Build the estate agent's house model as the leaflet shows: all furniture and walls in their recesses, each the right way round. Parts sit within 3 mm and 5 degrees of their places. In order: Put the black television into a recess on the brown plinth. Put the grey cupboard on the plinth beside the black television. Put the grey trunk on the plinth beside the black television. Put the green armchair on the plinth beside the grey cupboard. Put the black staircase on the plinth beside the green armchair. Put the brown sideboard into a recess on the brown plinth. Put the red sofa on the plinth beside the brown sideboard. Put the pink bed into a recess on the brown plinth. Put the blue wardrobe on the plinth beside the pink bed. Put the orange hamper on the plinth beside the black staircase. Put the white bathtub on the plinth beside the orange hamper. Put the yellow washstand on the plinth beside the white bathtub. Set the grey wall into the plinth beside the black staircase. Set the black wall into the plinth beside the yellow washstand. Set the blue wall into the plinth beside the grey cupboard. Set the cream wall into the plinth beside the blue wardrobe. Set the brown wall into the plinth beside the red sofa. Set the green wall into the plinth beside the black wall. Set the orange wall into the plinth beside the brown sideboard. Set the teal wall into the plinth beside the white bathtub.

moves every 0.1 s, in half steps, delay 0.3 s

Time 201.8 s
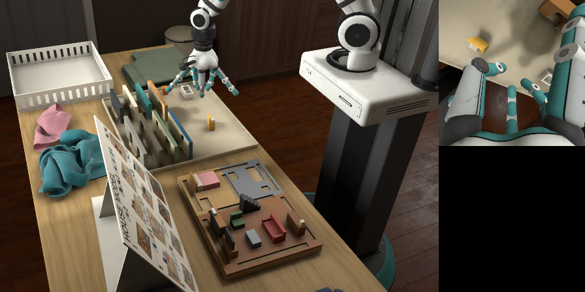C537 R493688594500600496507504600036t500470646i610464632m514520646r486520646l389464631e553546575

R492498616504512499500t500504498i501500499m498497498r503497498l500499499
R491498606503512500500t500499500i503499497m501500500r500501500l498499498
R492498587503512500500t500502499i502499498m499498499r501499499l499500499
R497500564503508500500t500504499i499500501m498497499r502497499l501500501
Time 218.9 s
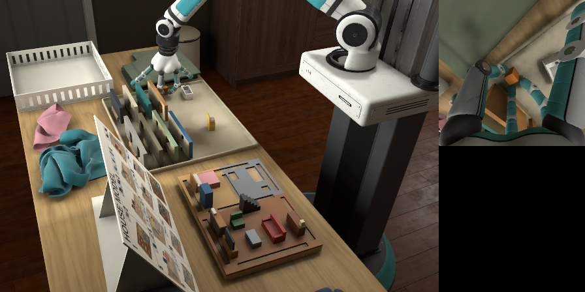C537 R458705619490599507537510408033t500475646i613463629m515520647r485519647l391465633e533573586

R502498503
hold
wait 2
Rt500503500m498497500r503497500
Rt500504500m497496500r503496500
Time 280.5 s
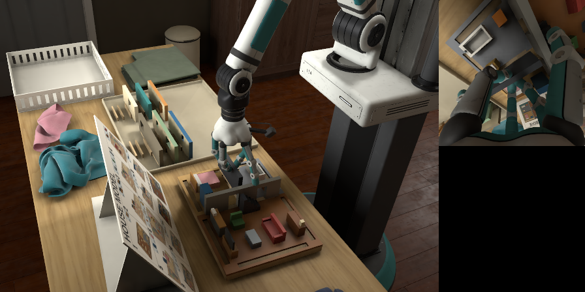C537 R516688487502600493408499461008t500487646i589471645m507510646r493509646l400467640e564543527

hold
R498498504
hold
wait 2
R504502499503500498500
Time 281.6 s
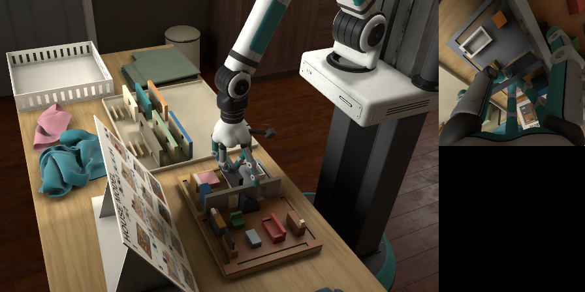C537 R517689486505600496408503461008t500487646i589471645m507509646r493509646l400467640e562544525

hold
hold
R501500502
Rr504487493
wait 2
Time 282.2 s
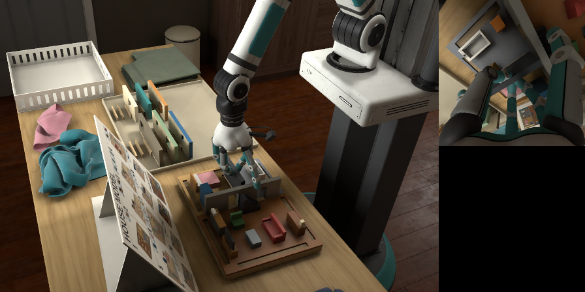C537 R517690486506600496408504461008t500487646i589471645m507509646r493509646l400467640e562545525

R499496506492502499500
R496496508485502497500
R497498510488502497500
hold
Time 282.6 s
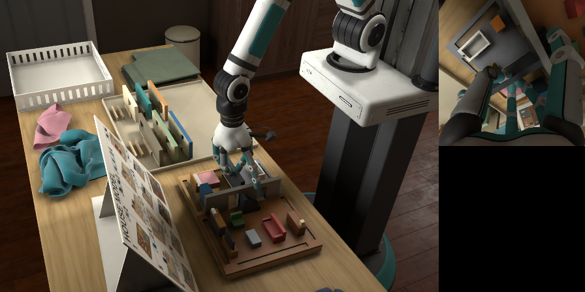C537 R518690485506600496408504462008t500487646i589471645m507509646r493509646l400467640e562545525

R501502502
R501504502
R500504503
R500502503504500502500
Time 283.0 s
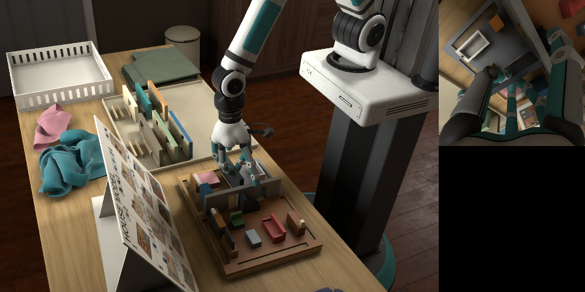C537 R517690486508599489407503462008t500487646i589471645m507509646r493509646l400467640e561545527

R503502500507500502500
R505504496508500504500
R503504498508500504500
R503504498
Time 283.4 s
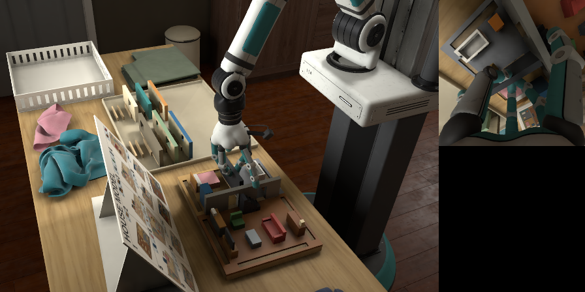C537 R517691486507599491407503462008t500487646i589471645m507509646r493509646l400467640e560545526

hold
hold
R502502503t500512493m497491495r503490495
Rt500504498m499497499r501497499
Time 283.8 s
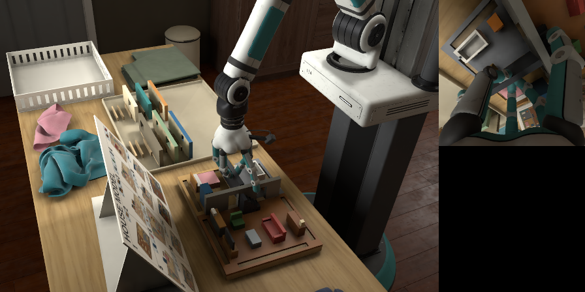C537 R517692485505600495407503463008t500487646i589471645m507509646r493509646l400467640e561546524

Rt500499500m500501500r499500500
Rr500501500
R501498504t500499500m501501500r499501500
R500494503
R501492502t500497499i502499499m502503499r498502499l499500499
R501492502t500495499i509497496m504504499r496505499l495499496
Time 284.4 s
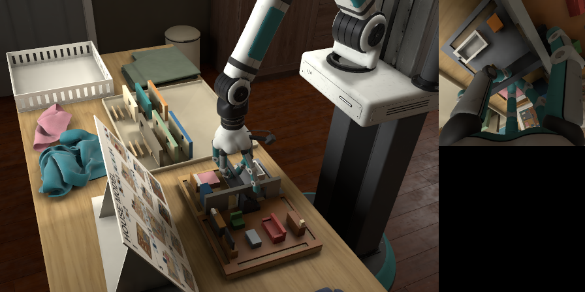C537 R517692485505600495407503463012t500485646i589471645m507511646r492511647l400467640e561546524

R498484507501500502500t500495500i513496493m503504500r496505500l492498494
R493474513t500498501i516495490l490497492
R482464529504498502500i513496491m501502501l492497493
R470460549507498502500i511496492l494498495
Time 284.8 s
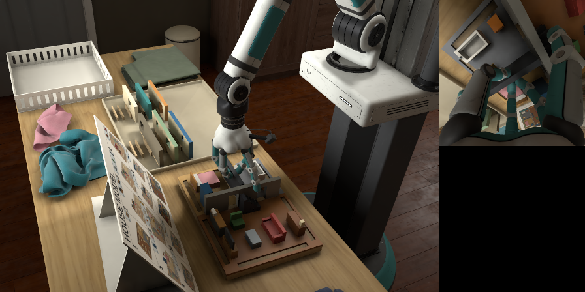C537 R517691485505600495407503463019t500481646i594470643m510514645r490514646l398467638e562545525

R453472570508498504500i507498494
R439490588509498505500l498499498
R433498599513498507500i502499498
R429498604513498507500i504499496
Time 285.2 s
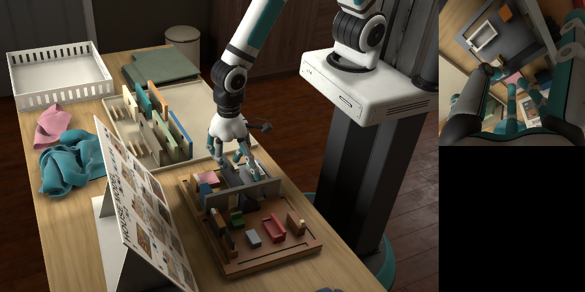C537 R512684493503600499408503462024t500480647i610464632m511516646r488516646l389464631e563542531

R429498604513496507500
R430500606515496509500i502499498
R432498601513498510500i502499498
R437498595512498509500
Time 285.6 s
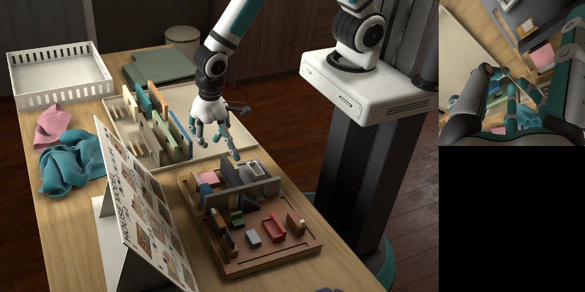C537 R496683515499600507408502460024t500480647i611464631m511516646r488516646l388463629e557543538

R446502578511498507500i501500499
R460506559509498505500
R476510534
R490512516
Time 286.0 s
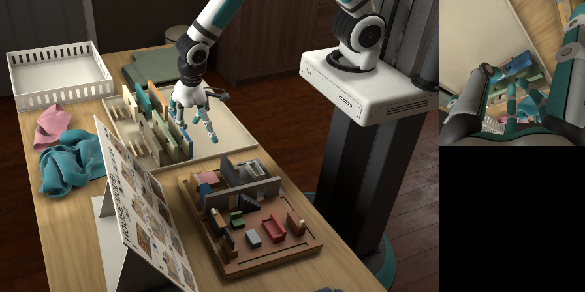C537 R482683536493599515409500458024t500480647i613463629m511516646r488516646l387463629e551546544

R497508505501500502500i502499498
hold
hold
Ri501500499
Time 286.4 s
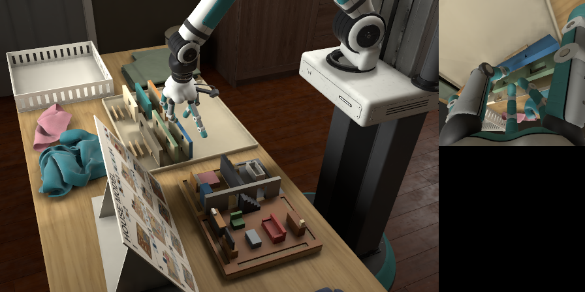C537 R477686543491598518409500458024t500480647i611464631m511516646r488516646l387463629e549548545

hold
R502500503
R502504503
R502510503
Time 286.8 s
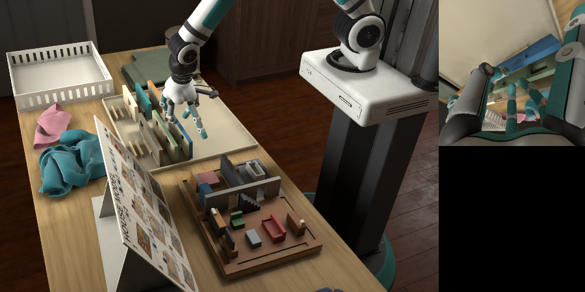C537 R477686543491598519409500458024t500480647i612464630m511516646r488516646l387463629e548548545

R502514503i502499498
R502516503
R502518503
R501512502i500500499
